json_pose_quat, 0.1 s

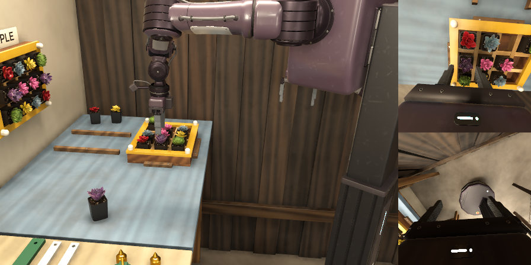R 277 -304 972, 0 0 -100, -93 -36 0, 110. L 548 182 924, 0 0 -100, 57 -83 0, 51. Base. Camera -308 985 1411, 59 -70 -40, -76 -65 2
{"right": {"position": [0.277, -0.304, 0.972], "rotation": [0.001, 0.825, -0.565, 0.002], "gripper": 0.110}, "left": {"position": [0.548, 0.182, 0.924], "rotation": [0.001, -0.955, -0.296, -0.002], "gripper": 0.051}, "base": [0.000, 0.000, 0.000]}

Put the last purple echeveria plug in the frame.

{"right": {"position": [0.276, -0.304, 0.972]}, "left": {"position": [0.536, 0.216, 0.944], "rotation": [0.000, -0.966, -0.258, -0.001], "gripper": 0.057}}
